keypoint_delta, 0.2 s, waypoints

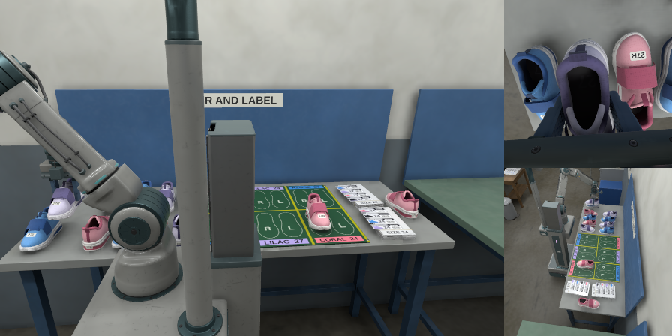R -594 444 937, 0 100 0, 100 0 5, 51. Base. Camera 585, 0 34 94, 100 -1 0

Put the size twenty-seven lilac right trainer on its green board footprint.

R515500501513500501487500500 B500500500
